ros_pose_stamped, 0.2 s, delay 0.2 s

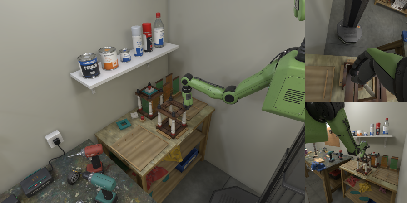R 591 -171 237, 44 -35 -82, -63 53 -57, 22, tips 13 26 124, 24 62 125, 6 64 125, -10 41 61. Base. Camera 141 854 1067, 48 -66 -58, -83 -56 -5
pose: {position: {x: 0.5911, y: -0.1713, z: 0.2373}, orientation: {x: -0.406, y: 0.865, z: -0.265, w: 0.131}}
gripper: {position: 0.0225}
thumb: {thumb_x: 0.0130, thumb_y: 0.0256, thumb_z: 0.1241}
index: {index_x: 0.0240, index_y: 0.0619, index_z: 0.1250}
middle: {middle_x: 0.0062, middle_y: 0.0642, middle_z: 0.1250}
ring: {ring_x: -0.0100, ring_y: 0.0406, ring_z: 0.0608}
base: {forward: 0.0000, left: 0.0000, turn_left: 0.000}

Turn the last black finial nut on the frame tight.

pose: {position: {x: 0.5949, y: -0.1707, z: 0.2367}, orientation: {x: 0.026, y: 0.954, z: -0.300, w: -0.007}}
gripper: {position: 0.0068}
thumb: {thumb_x: 0.0177, thumb_y: 0.0448, thumb_z: 0.1181}
index: {index_x: 0.0219, index_y: 0.0545, index_z: 0.1219}
middle: {middle_x: 0.0052, middle_y: 0.0542, middle_z: 0.1209}
ring: {ring_x: -0.0100, ring_y: 0.0416, ring_z: 0.0572}
